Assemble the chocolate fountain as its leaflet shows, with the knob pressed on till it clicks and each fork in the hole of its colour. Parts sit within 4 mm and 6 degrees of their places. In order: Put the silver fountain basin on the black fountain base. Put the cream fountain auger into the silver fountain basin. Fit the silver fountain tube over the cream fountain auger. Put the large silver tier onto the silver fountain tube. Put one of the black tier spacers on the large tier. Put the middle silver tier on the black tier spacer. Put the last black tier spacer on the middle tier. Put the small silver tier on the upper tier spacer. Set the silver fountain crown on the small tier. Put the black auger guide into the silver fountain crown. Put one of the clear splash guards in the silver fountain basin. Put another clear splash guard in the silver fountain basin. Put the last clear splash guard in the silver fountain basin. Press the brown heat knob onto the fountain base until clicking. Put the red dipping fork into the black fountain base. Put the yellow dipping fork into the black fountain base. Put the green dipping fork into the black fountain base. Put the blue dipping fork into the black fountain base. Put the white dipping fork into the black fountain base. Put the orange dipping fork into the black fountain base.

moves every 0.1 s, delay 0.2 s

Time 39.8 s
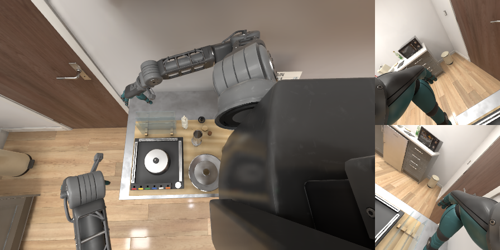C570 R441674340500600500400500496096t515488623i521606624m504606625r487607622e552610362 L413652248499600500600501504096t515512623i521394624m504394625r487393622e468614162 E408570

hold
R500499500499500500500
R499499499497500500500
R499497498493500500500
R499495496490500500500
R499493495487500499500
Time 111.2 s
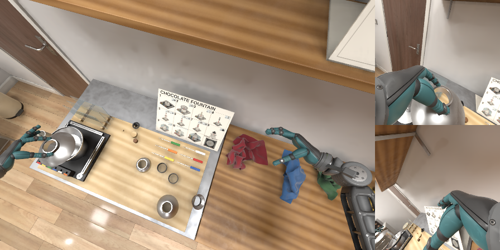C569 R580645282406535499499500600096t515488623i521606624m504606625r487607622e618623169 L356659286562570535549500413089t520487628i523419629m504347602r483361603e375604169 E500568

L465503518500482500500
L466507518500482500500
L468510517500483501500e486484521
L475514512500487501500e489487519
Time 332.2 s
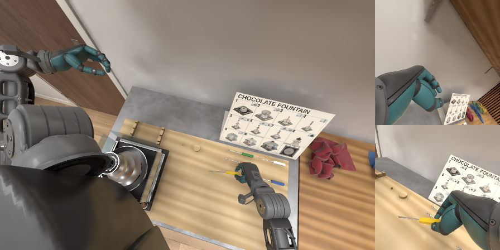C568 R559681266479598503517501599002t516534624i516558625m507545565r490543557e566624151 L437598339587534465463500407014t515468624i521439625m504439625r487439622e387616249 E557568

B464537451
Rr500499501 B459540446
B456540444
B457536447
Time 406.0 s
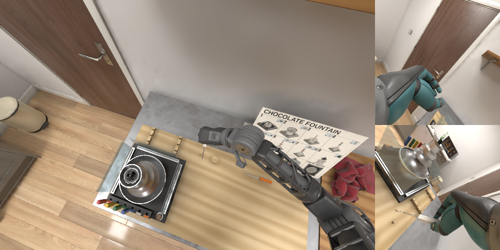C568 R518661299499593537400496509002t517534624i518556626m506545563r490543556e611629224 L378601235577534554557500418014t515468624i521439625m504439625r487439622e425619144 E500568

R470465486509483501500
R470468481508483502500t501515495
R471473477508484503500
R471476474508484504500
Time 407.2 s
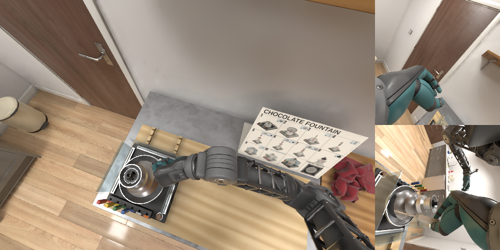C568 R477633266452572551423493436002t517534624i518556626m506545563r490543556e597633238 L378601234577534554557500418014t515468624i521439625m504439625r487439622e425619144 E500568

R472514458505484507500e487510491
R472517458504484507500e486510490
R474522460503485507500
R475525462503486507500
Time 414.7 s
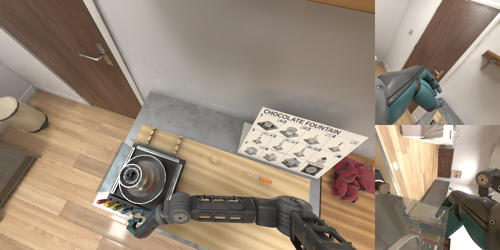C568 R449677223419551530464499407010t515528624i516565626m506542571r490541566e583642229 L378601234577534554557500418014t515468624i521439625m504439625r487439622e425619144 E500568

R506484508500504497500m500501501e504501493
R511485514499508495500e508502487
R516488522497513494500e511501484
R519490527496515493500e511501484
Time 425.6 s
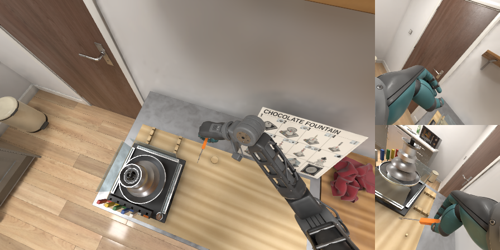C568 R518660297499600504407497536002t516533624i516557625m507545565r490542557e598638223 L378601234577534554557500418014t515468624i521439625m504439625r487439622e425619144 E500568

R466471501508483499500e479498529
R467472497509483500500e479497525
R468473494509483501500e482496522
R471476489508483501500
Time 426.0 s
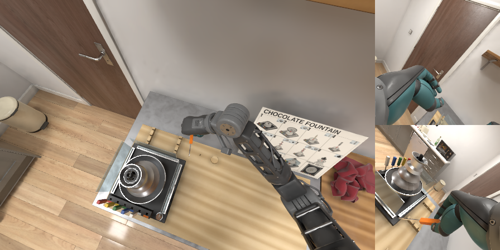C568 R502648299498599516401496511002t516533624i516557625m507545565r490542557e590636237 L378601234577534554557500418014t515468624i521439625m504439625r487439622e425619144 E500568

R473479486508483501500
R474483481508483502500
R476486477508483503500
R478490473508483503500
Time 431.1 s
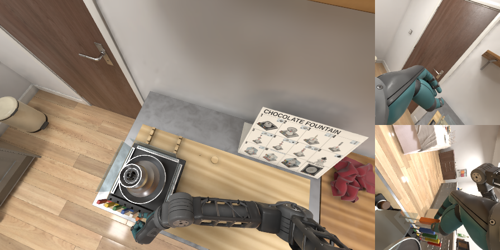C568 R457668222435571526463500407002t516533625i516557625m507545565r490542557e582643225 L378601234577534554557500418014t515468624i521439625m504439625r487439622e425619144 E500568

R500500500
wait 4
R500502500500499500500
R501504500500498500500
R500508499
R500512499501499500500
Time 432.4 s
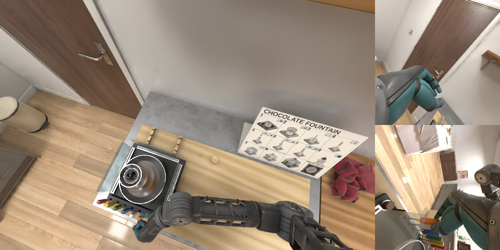C568 R457674221434571525466501406002t516533625i516557625m507545565r490542557e582643225 L378601235577534554557500418014t515468624i521439625m504439625r487439622e425619144 E500568

R500504500
hold
hold
hold
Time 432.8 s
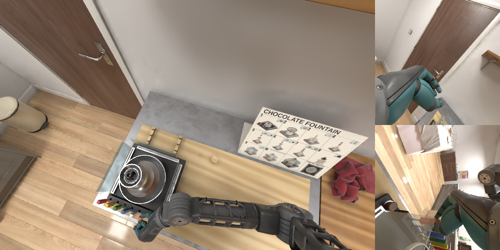C568 R456677220434571525466501406002t516533625i516557625m507545565r490542557e582644223 L378601234577534554557500418014t515468624i521439625m504439625r487439622e425619144 E500568

hold
Rt500503499i500497499
Rt501500500i500500501
Rt500498500i500502500
Rt500496500i500504500
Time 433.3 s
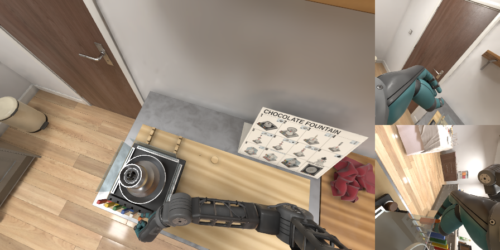C568 R457677220434571525466501406003t515533625i516557625m507545565r490542557e582644223 L378601234577534554557500418014t515468624i521439625m504439625r487439622e425619144 E500568

Rt500494500i499507499m500500502r500499502
Rm500501504r500499505
Rt500499500m500499507r500498506
Rr500499505
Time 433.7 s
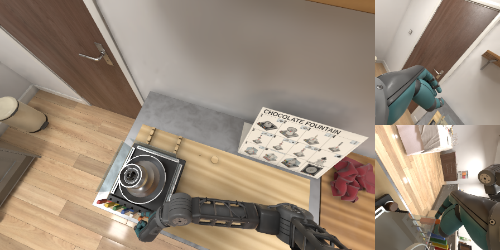C568 R457677220434571525466501406010t515528625i516562625m507545566r490542558e582644223 L378601234577534554557500418014t515468624i521439625m504439625r487439622e425619144 E500568

Rm499500502r500499504
Rm499500502
Rm500500502
Rm500499503r500500501
Rm500500502
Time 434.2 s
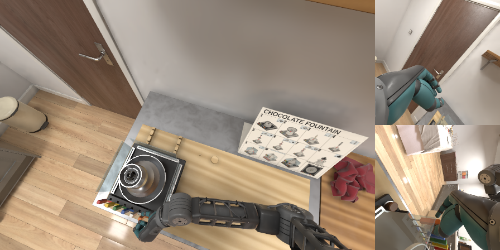C568 R457677220434571525466501406011t515528625i515566625m506543573r490540566e582644223 L378601234577534554557500418014t515468624i521439625m504439625r487439622e425619144 E500568

R500497500t500488500i500512500
R500492500t500481500i500519500
R499487499
R498483497501500500500
R493482489
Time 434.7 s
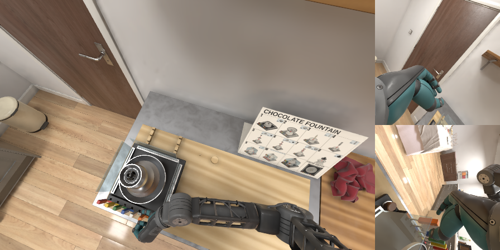C568 R456674220434571525466501406035t515513625i515582626m506544574r490540566e582644224 L378601235577534554557500418014t515468624i521439625m504439625r487439622e425619144 E500568

R485483476500500500500
R480487465e477509481
R480492459499500500500e479508475
R486493459e484506476
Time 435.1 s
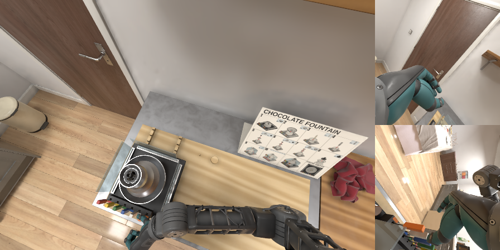C568 R452667213434571525466502406040t515509625i515584625m506544574r490540566e578645222 L378601234577534554557500418014t515468624i521439625m504439625r487439622e425619144 E500568

R493490463e490504479
R497490471e494502483
R499492481e496501488
R499495490
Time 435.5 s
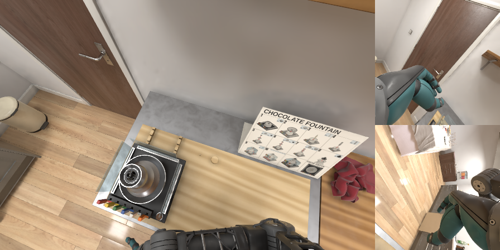C568 R447663195434571524466501406040t515509625i515584625m506544574r490540566e570648211 L378601234577534554557500418014t515468624i521439625m504439625r487439622e425619144 E500568

R500498496
hold
hold
hold
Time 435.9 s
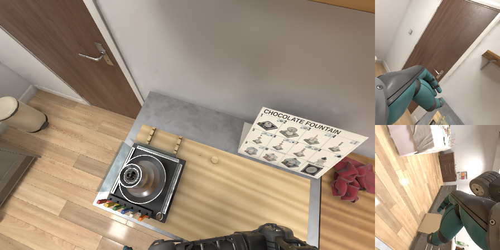C568 R446661192434571524466501406040t515509625i515584625m506544574r490540566e569648209 L378601234577534554557500418014t515468624i521439625m504439625r487439622e425619144 E500568

hold
hold
hold
hold
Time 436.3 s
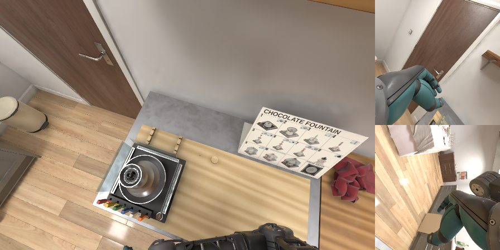C568 R446661192434571524467501406040t515509625i515584625m506544574r490540566e569648209 L378601234577534554557500418014t515468624i521439625m504439625r487439622e425619144 E500568

hold
hold
hold
hold
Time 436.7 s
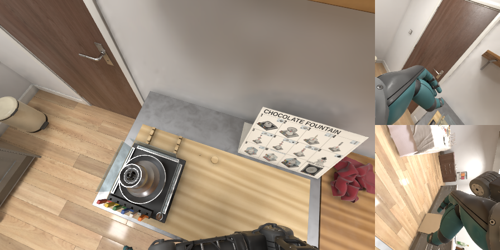C568 R446661192434571524467501406040t515509625i515584625m506544574r490540566e569648209 L378601234577534554557500418014t515468624i521439625m504439625r487439622e425619144 E500568

done
